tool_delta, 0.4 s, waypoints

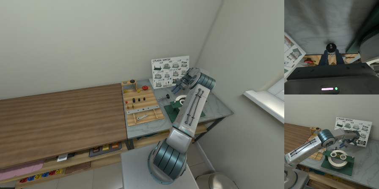R 295 624 642, -56 80 -21, 35 0 -94, 24. Base. Head -14 46. Camera 696, 0 72 70, 100 0 0

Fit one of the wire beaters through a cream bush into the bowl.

R510501515500482500500 B500500500
